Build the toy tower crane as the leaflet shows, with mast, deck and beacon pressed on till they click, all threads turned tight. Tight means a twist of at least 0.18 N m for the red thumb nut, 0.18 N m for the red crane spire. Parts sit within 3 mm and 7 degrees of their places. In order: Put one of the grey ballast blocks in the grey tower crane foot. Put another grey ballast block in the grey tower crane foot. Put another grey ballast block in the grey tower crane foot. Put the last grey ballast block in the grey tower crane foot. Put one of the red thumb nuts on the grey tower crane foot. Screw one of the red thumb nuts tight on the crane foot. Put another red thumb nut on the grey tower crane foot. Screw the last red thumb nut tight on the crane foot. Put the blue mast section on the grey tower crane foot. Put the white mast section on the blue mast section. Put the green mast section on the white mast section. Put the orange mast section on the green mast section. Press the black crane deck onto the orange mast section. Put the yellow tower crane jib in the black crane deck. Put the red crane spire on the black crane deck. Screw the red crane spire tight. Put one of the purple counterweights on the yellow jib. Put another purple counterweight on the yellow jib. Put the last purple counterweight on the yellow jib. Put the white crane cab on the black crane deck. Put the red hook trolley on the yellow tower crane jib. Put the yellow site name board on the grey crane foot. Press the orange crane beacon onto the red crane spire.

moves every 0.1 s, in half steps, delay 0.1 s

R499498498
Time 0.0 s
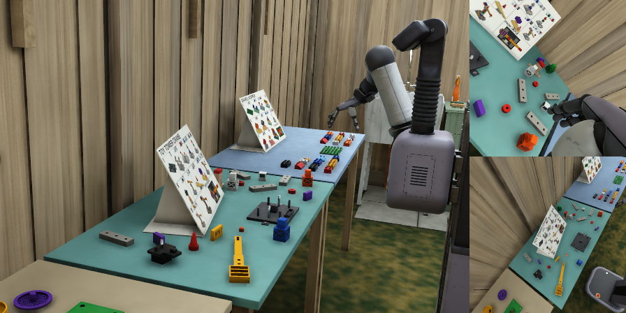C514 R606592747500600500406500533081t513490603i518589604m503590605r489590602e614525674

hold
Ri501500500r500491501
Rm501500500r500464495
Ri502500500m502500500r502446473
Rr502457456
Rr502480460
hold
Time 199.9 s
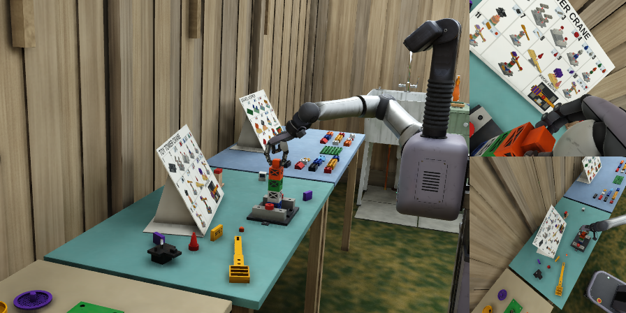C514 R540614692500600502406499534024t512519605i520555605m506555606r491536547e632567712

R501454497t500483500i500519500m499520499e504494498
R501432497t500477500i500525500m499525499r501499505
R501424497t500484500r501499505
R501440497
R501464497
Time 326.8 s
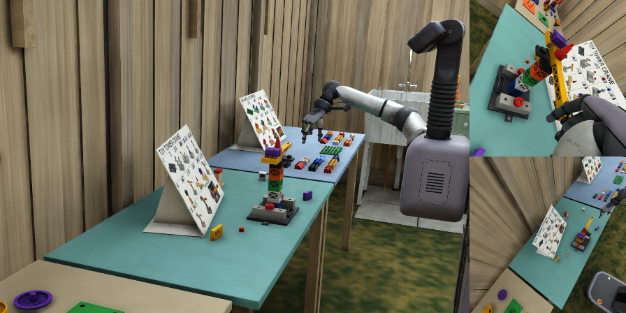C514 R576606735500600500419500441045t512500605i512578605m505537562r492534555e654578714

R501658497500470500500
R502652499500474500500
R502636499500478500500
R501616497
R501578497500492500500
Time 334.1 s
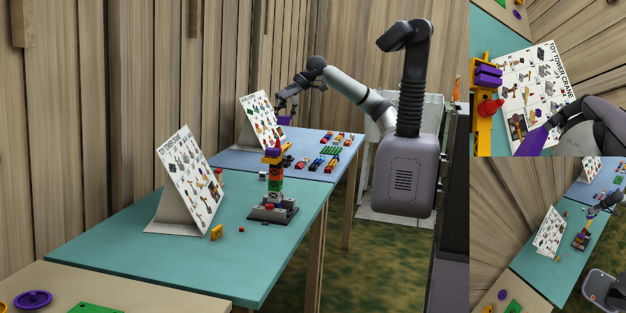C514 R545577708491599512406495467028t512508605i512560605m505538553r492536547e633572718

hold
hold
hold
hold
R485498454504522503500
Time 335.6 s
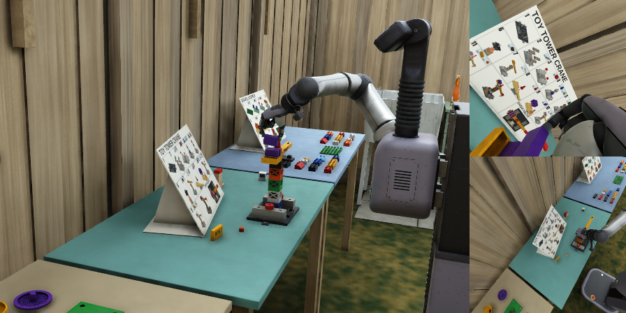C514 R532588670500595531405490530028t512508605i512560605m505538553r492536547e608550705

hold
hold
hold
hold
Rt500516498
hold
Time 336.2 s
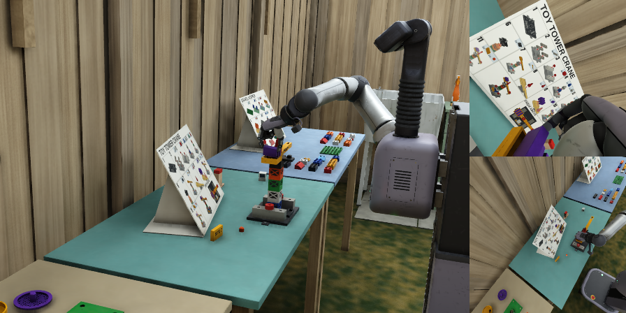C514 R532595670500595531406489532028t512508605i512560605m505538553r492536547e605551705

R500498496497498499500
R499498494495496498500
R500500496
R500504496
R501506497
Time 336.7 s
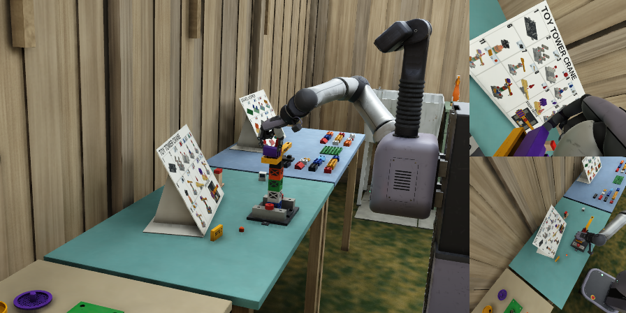C514 R532595669500596529405490530028t512509605i512560605m505538553r492536547e605552706

R501506497
R500504496
hold
R502502495
R502502495
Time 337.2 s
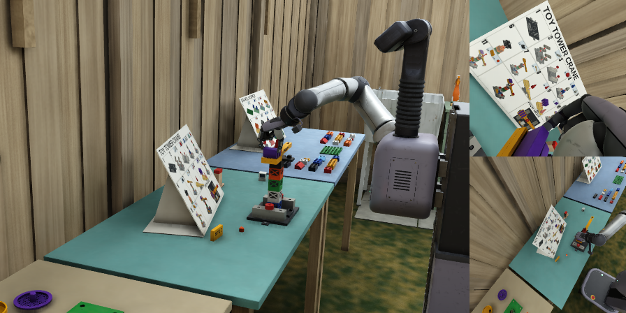C514 R532596669500596529405491530028t512509605i512560605m505538553r492536547e605552706

R503502496498500501500
R502502499494502501500
R501504506480502501500
R499506512466502500500
R499510519454502499500
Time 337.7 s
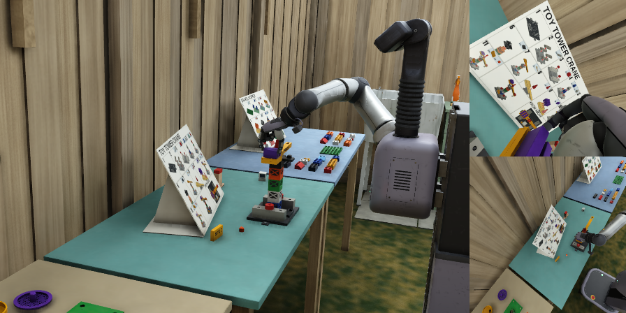C514 R532597669500597523405492531028t512509605i512560605m505538553r492536547e607554708

R499512521451502501500
R499510516462502502500
hold
hold
hold
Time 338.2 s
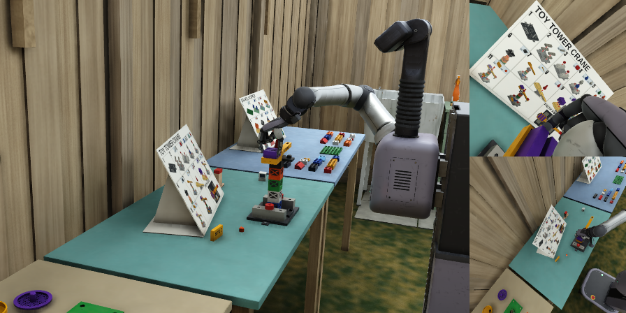C514 R532599672499600498406500533028t512509605i512560605m505538553r492536547e613560713

hold
Rt501511499i502489498
Rt500504500i501496500
Rt500499500i500501500
R499496498t499498500i499502500
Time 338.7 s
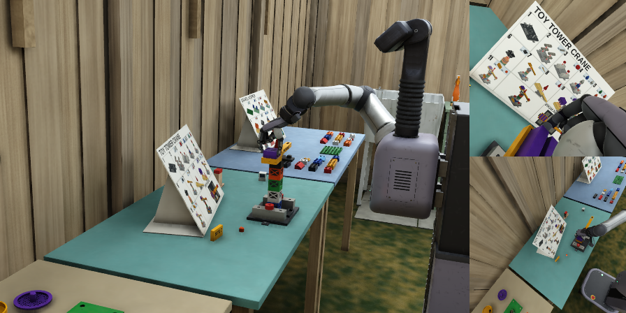C514 R532599672499600498406500533029t512508605i513561606m505538553r492536547e613560713

R499468498t500497500i500503500
R499434498t500496500i500504500e498482492
R501400497t500490500i500515500m500499504r500499504e497472486
R502388495i500515500m500500505r500498505e495468482
R502412495t500497500m500500506r500498506
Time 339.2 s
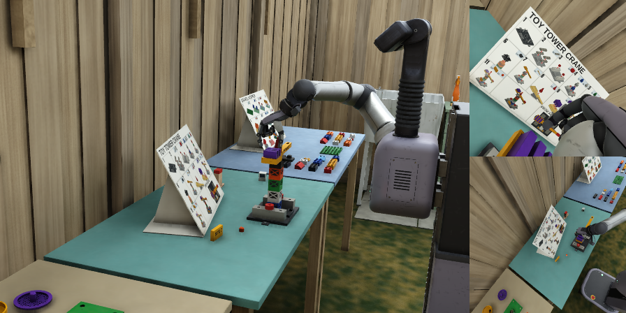C514 R532589672499600498406500534042t512500605i512571606m505537555r492535549e613557711

Rm500500505r500499504
R501478497m500499504r500500503
Rm500499503
Rt500501500m500500502r500500501
hold
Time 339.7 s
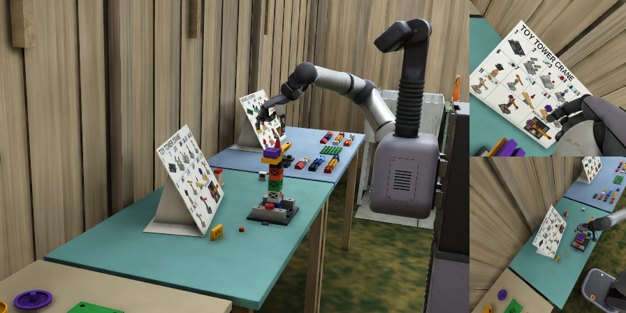C514 R532580672499600498406500533046t512499605i512578606m505536561r492534555e613555710

hold
Rt500499500i501502500m500500504
Rt500496500i504506500m499504519
Rt500492499i506509499m499520535
Rt501492499i506508499m500546537
Rt501494499i504505499m501548524
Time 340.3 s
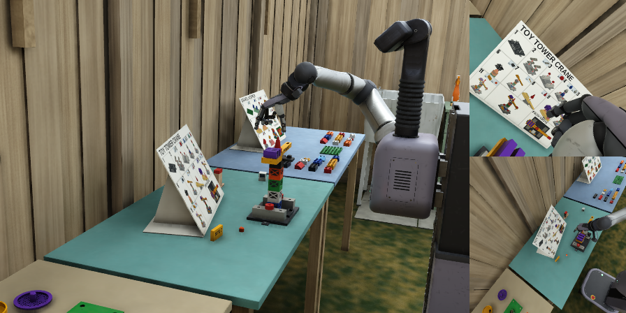C514 R532580672499600498406500533060t512494604i517586605m504546591r492534555e613555710

Rt500497499m501534507
Rm501515500
Rm500505499
B500500499
B505496492
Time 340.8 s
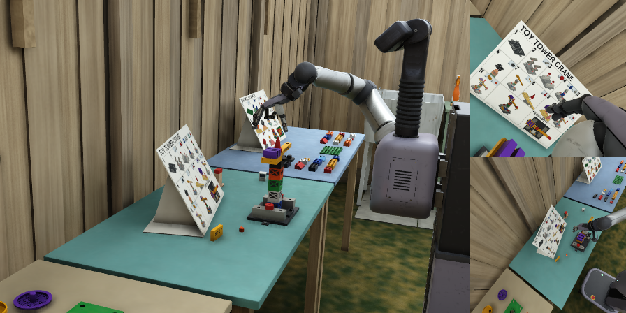C514 R532580672499600498406500533081t513490603i520589604m505590605r492534555e613555710

B513489478
R499502503499500498500 B522480463
B530472449
R497502507 B536466439
B539462431
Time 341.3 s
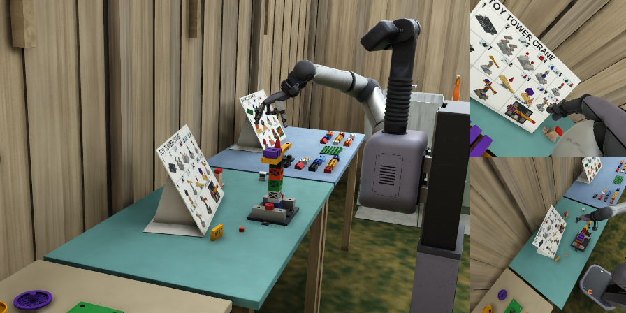C514 R535580701499600498412501547081t512490603i520589604m505590605r492534555e621555727

B540461428
B540461429
B538464433
B534468441
B527475452
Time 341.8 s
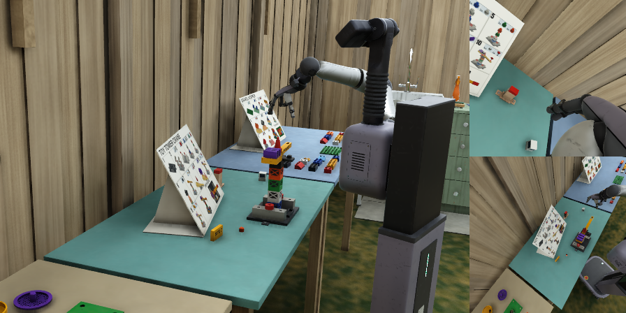C514 R549581745499600497425501566081t512490603i520589604m505590605r492534555e636555748

B519482466
B510490482
hold
hold
hold
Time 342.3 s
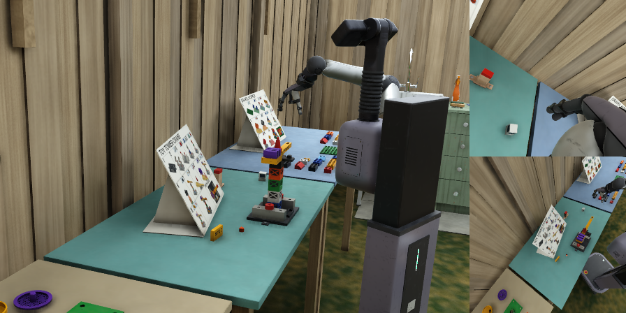C514 R557580760499600498431501572081t512490603i520589604m505590605r492534555e646555757

R500500500
hold
hold
hold
R481534516500488500500t500509501i500496501m500496500
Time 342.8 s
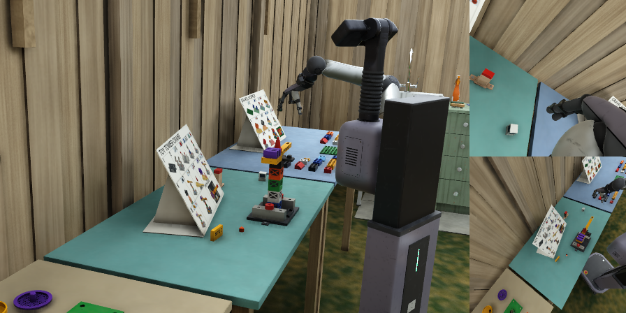C514 R557580760499600498431501572081t512490603i520589604m505590605r492534555e646555757

R465572539501476498500t500517501i500488501m500488500
R455606559501466498500i500487501m500488500
R457620567503462500500t500506500i500489500m500488500
R458624569502462501500t500503500i500501500m500499500e486560527
R460624570502462501500t500508500i500498500m500497500e481562526
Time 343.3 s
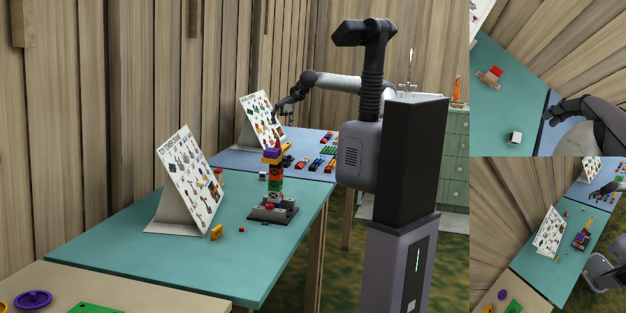C514 R550596769500600498419501559058t512505604i520575606m505576605r492534555e644560760

R462626571502462501500t500503500i500498500m500497500
R462626571503462500500m500495500
R462626571503462500500t500498500i500497500
R462624571503462500500
R462622566503464502500e448564514
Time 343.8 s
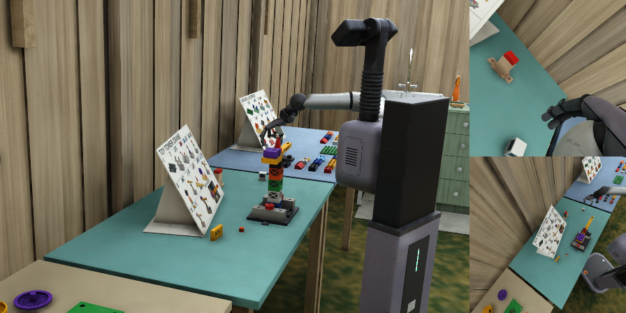C514 R543621783501600498407501536052t512508604i519572606m505572605r492534555e639571765

R466620562503468502500e446566510
R475612546503474502500e455566507
R482598532502482501500
R491566516
hold
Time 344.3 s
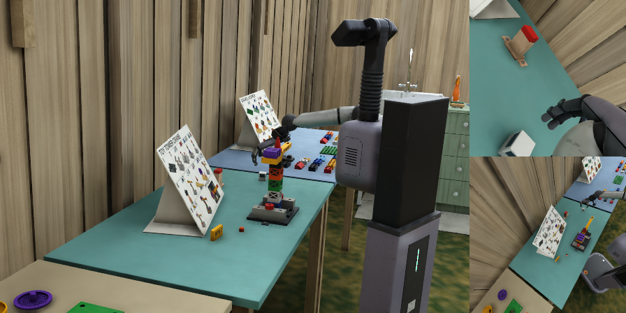C514 R537644794500600499402500518051t512508604i519572606m505572605r492534555e629584767

hold
hold
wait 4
R502496497
hold
hold
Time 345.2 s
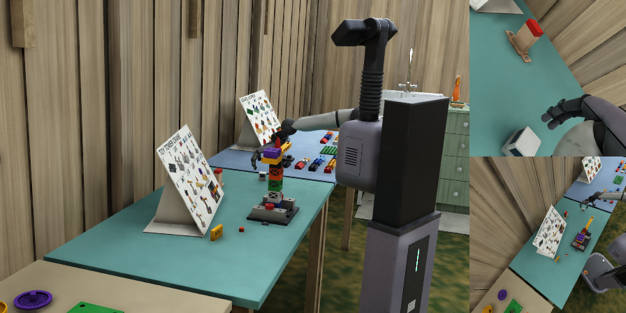C514 R537647794500600499401500517051t512508604i519572606m505572605r492534555e628586767

R500498497
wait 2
R497518498t500505500i500496500m500495500
R497538498503498500500
R498546496t500505500m500495500
R500540497t500504500i500495500m500495500
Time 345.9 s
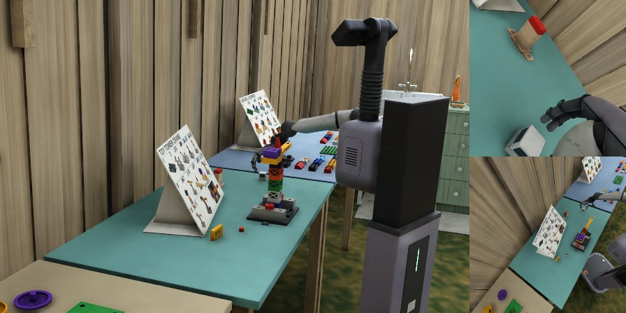C514 R537650794500600500401500516044t512512604i519568606m505568605r492534555e627587767

R500524497t500504500m500495500
Rt500504500i500495500m500495500
R500504497t500504500i500494500m500495500
Rt500504500i500494500m500495500
Rt500504500i500494500m500495500
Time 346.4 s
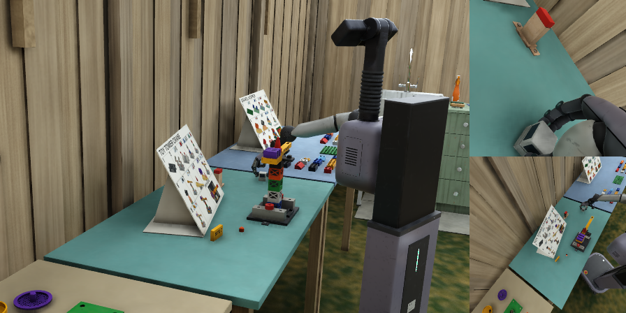C514 R537654794500600501401500516031t513517604i519561606m505560605r492534555e626589767

Rt500504500i500494500m500495500
Rt500501500i500498500m500499500
Rt500506499i500497499m500498499
Rt501512497i500495498m500495498r500500498
Rt501516496i499493498m500493497
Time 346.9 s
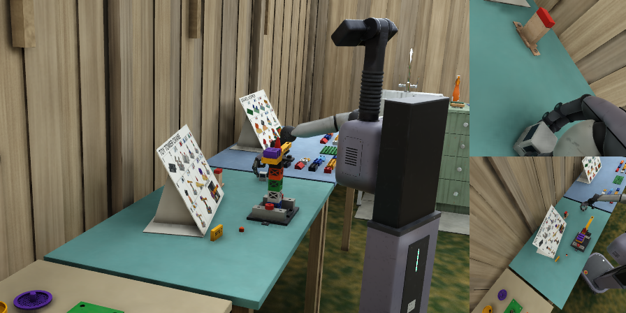C514 R537654794500600501401500516026t513519604i520557605m505557605r492534554e626589767

Rr500500497
Ri499492498m500492497
Rr500500498
Rr500500498
R501490498
R505454496r500500498
R513412492500498500500e529466501
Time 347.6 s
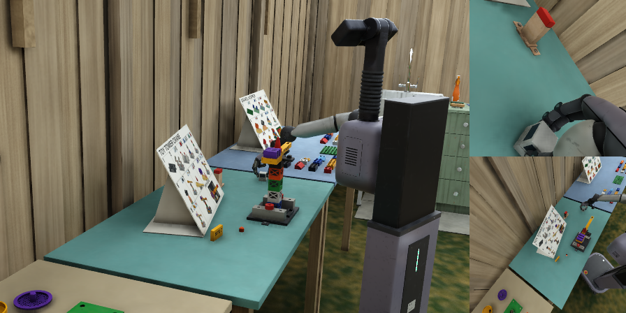C514 R537654794500600501401500516025t513519604i520557605m505557605r492534551e626589767

R529374487500494500500r500500498e549456500
R546354481500492500500e563454498
R556344476500490500500
R560342474500488500500t502515497r500501499
R561344473498488499500
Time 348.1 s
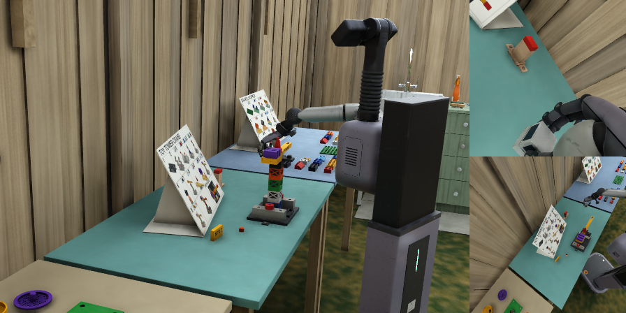C514 R542632792500600501401500512025t513519604i520557605m505557605r492534548e636581767

R561342473498488499500
R563342474500488500500
R563342474500488500500t501515496r499501499e538464485
R563342474500488500500e527468487
R563346471500486497500e520466485
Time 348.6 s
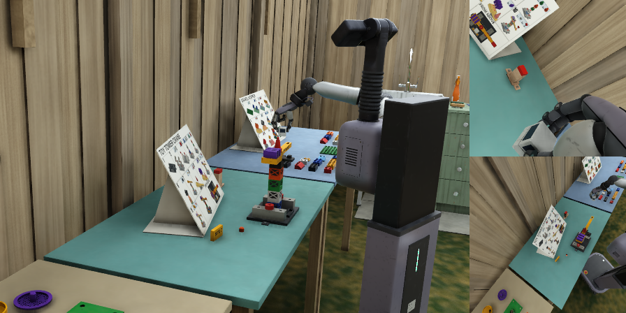C514 R556598787500600501400500504025t513519605i520557605m505557605r491536547e648570763

R560352457500482497500
R560362437501474498500
R554388404500462500500
R546420373500452500500
R537452352501444498500
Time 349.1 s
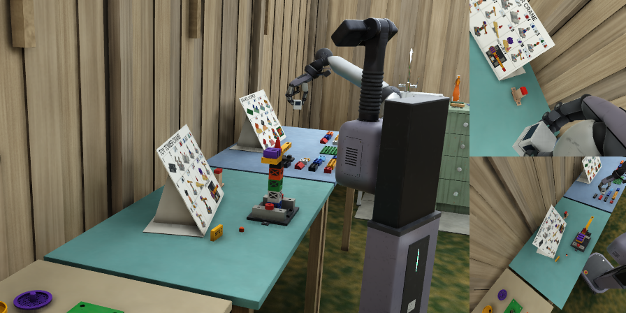C514 R567573778500600501401500490025t513519604i520557605m505557605r491536547e650564761

R529478339500440497500
R525492334500438497500e510500497
R523500330498436499500
R523502330498436499500
R522504329498436499500
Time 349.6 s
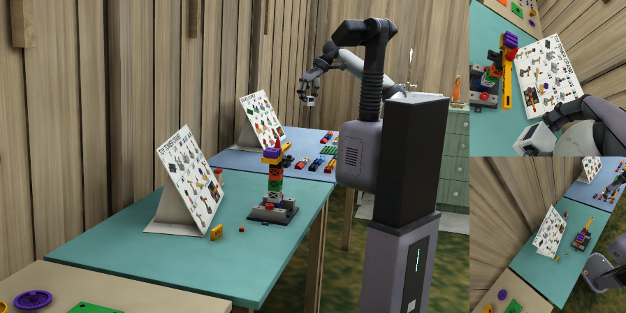C514 R573567744500600502414501448025t513519604i520557605m505557605r491536547e653562759

R514508328498436499500
R502518332500438500500e449476503
R478536342498444499500
R453556356498450499500
R426576373498458499500
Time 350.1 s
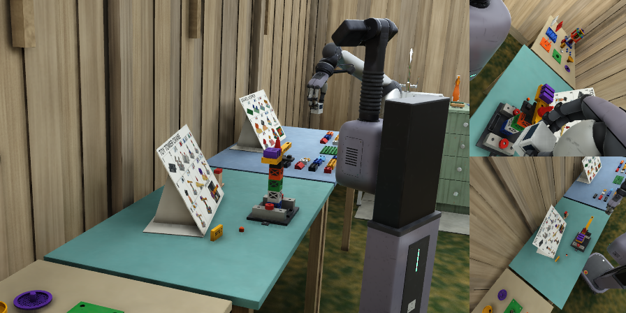C514 R575569715500600503440502420025t513519604i520557605m505557605r491536547e647558759

R407590392498466499500
R398600405497472500500
R399602418497476500500e369506487
R418604436499482502500e389520490
R440600453499488502500
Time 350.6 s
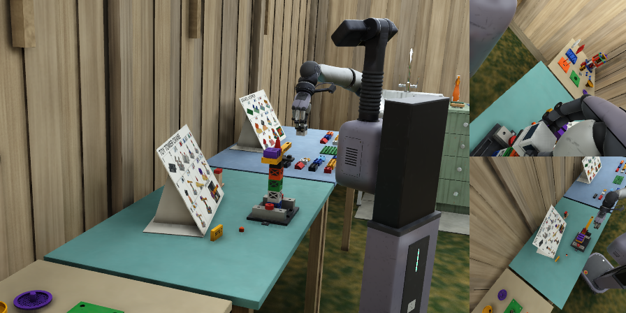C514 R556587692501600502462502407025t513519604i520557605m505557605r491536547e619555758

R467572471499492502500
R484542484
hold
hold
hold
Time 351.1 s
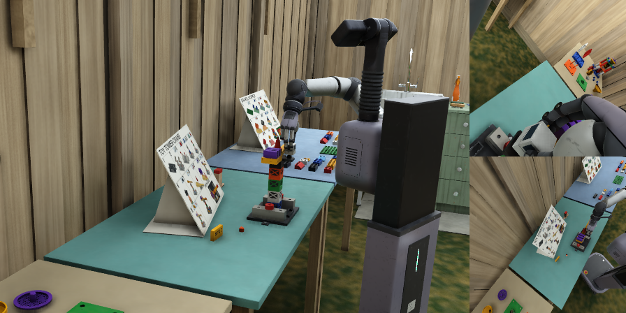C514 R551599688500600502466502406025t513519604i520557605m505557605r491536547e613558757

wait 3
R498500499
hold
hold
R499506502500500503500
R499512502500498503500m500493498
R499518502
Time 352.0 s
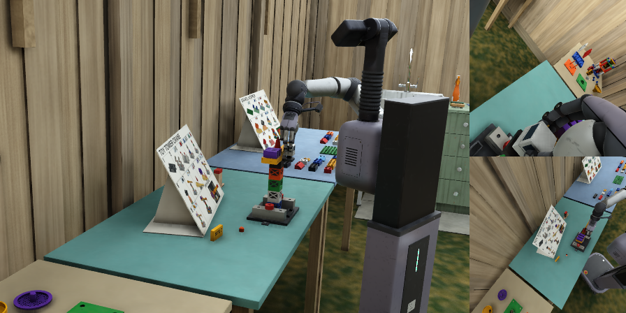C514 R550600688499600502467501406025t513519604i520557605m505557605r491536547e613559758

R500520500
hold
hold
hold
hold
